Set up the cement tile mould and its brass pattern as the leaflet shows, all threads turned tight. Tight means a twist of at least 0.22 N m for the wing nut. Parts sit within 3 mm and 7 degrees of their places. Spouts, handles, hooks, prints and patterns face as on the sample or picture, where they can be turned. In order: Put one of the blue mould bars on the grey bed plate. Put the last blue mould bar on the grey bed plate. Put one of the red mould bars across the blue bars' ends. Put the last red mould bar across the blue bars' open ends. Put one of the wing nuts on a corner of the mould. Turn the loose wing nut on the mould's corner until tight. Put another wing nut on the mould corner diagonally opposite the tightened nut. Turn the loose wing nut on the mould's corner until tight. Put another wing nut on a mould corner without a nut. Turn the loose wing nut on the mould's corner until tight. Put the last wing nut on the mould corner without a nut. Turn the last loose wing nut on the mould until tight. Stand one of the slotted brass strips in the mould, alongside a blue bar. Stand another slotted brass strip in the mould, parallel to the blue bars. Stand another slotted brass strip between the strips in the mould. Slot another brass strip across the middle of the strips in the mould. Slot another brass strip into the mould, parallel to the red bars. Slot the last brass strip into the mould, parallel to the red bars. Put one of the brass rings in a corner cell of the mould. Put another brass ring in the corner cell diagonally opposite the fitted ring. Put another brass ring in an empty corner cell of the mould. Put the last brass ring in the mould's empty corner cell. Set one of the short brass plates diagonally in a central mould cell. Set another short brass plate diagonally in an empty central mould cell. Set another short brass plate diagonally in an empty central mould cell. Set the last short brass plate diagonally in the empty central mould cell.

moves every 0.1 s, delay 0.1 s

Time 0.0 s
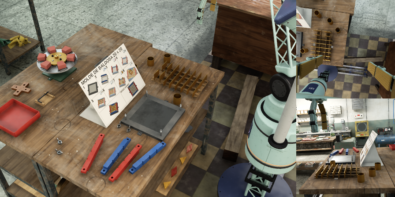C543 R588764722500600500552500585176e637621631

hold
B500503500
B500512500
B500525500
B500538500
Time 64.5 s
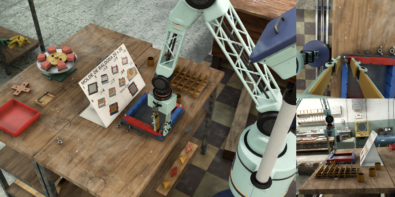C543 R517832554500600500419500559044e550634544

hold
R500500500500500500500
hold
hold
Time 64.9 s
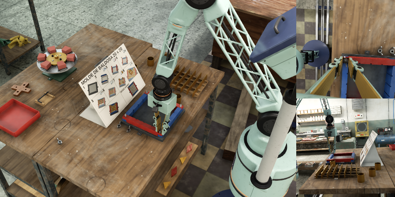C543 R517832554500600500419500559019e550634544

hold
hold
hold
R500500500500510500500
R500500500500521500500
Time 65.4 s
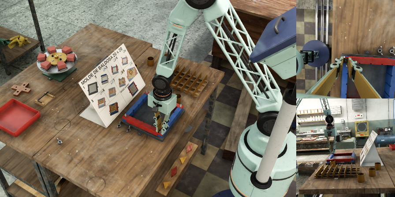C543 R517832554500600500422500562018e550634544

R500500500500531500500
R500500500500537500500
R500500500500540500500
R500500500500540500500
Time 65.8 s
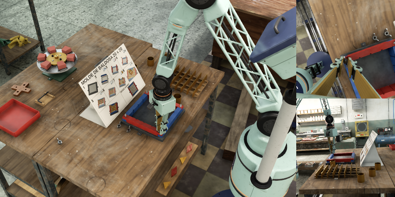C543 R517832554500600500461500592018e550634544

R500500500500537500500
R500500500500532500500
R500500500500529500500
R500500500500529500500
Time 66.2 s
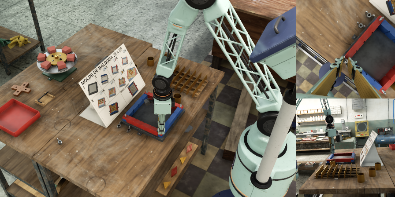C543 R517832554500600500509500600018e550634544

R500500500500529500500
R500500500500529500500
R500500500500530500500
R500500500500529500500
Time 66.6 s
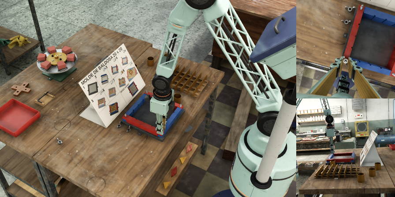C543 R517832554500600500547500588019e549634544

R500500500500523500500
R500500500500490500500
hold
hold
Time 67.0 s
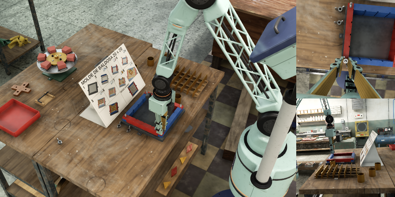C543 R517832554500600500549500587019e550634544

hold
hold
R500500500500499500523
hold
hold
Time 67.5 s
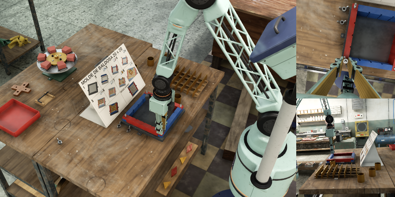C543 R517832554500600500548500587024e549634544

hold
hold
hold
R498495500
R495487500
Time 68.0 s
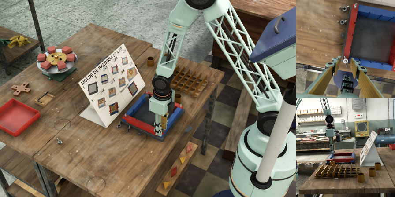C543 R517832554500600500548500588042e550634543

R484481499500501500503
R468480498500502500500
R453486497500503500500
R446492496500503500500
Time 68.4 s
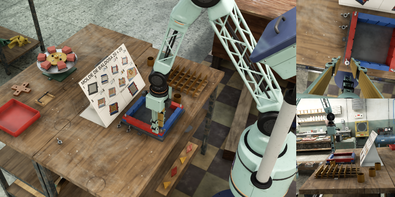C543 R508824554500600500550500587045e552632540

R443497496500503500500
R442500496500503501500
R442500496499504501500
R443501496499504502500
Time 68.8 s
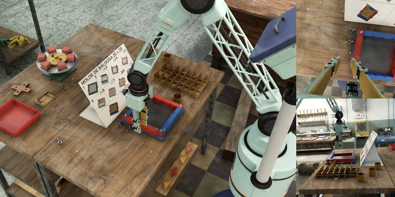C543 R485823552502600501554499584045e542638537

R442501497500503502500
R442501496500503502500
R442501496500503502500
R442501496500503503500
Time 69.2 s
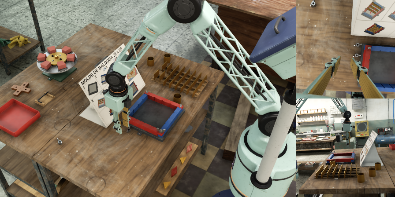C543 R461823550502600500558499582045e530647536

R443501497500504503500
R442501497500504503500
R442501496500503502500
R442501496500503502500
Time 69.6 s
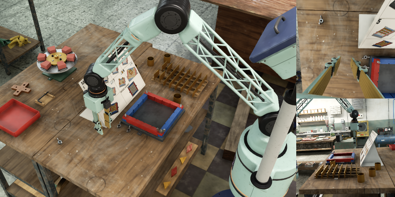C543 R441823549502600500561499579045e522655535

R442501496500503503500
R442501497500504503500
R442501496500504503500
R441502496500503503500
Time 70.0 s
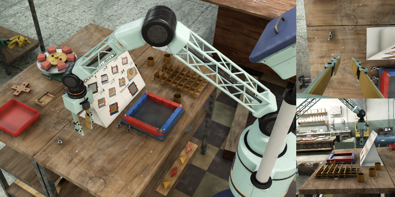C543 R417823547502600500565499576045e510669533

R443502496500503503500
R444502497500503503500
R452508498500503503500
R464518499
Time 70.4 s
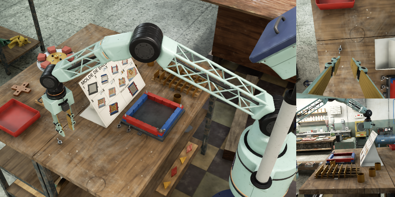C543 R394822545502600500568499573045e498687532

R478523499500501503500
R490521500
R498515500
R500508500
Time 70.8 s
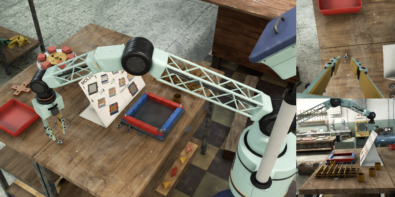C543 R383831545501600500570499572045e491701532

R500505500
hold
hold
hold
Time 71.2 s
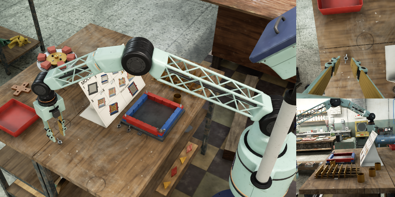C543 R384832545500600500570500572045e491700532

R500507500
R500514500
R500523500
R500524500501501500500
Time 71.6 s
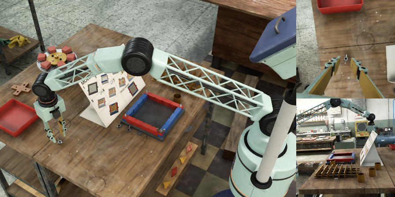C543 R384836545500600500570500572045e490703532

R500521500
R501515500
R501508500
hold
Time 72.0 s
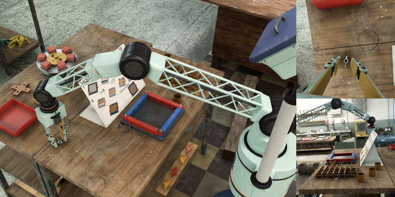C543 R384844545500600500570500571045e489706532

R500500500
R500500500500500500464
hold
hold
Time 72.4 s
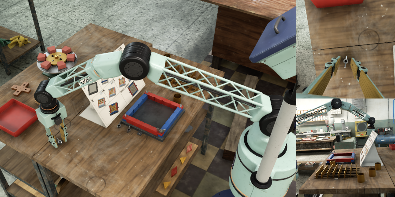C543 R384844545500600500570500571045e489706532

hold
hold
hold
hold
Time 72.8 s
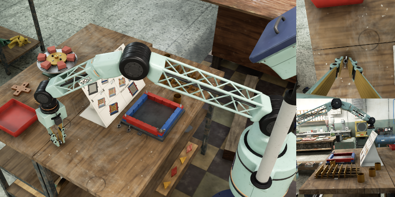C543 R384844545500600500570500571020e488707532

hold
R500490500
R501480501
R506465502500498500500
R513459505500497500500
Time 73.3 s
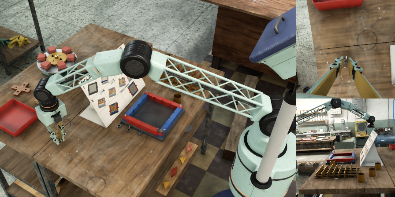C543 R385837545499600501570500572020e491701532

R526458509500495499500
R537465513499493499500
R546478516499491498500
R550487517500490498500
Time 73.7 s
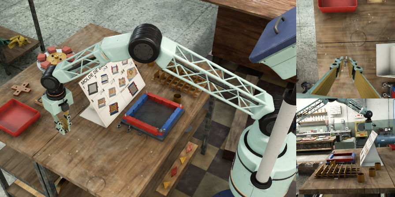C543 R398823550498600500563501578020e502681535

R552495517500489498500
R553498518500489497500
R554500521500488497500
R553501522500488497500
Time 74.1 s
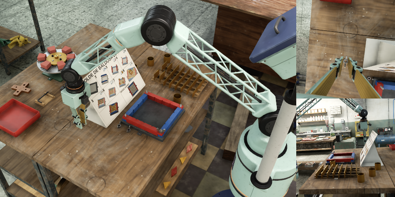C543 R417822556498600500551501586020e511669538

R552500524500489498500
R549499527500489498500
R548500530500489497500
R546501532500488497500
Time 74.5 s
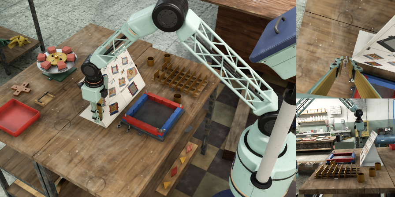C543 R440822568498600500534501594020e524656546

R545501535500488498500
R543500536501489498500
R541500538501489498500
R540500540501489498500
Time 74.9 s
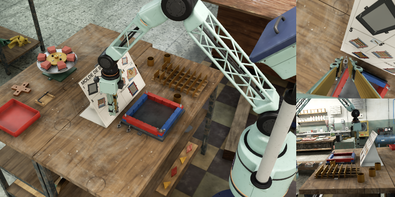C543 R458822583499600500518501598020e533650555

R538501542501489498500
R537500543501489499500
R536500544501489499500
R536500545501489499500
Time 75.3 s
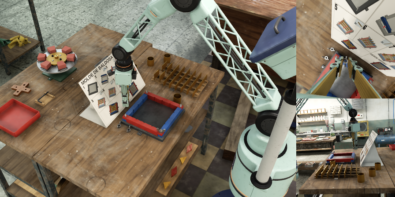C543 R473822600499600499502501600020e541647565

R535500544501489499500
R535500544501489499500
R535500544501489499500
R534500543501490498500
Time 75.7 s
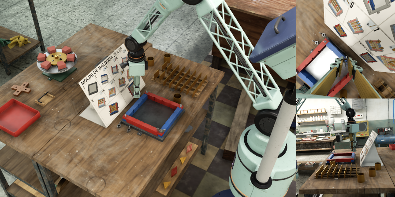C543 R487822618499600499486501599020e550646577

R529501537502491499500
R523504530502493499500
R514508518502496499500
R506511509501498499500
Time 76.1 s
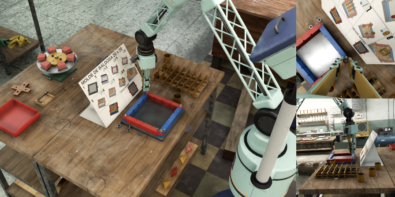C543 R497823630499600499476501597020e554646583

R501510503
R500505501
hold
R500500500
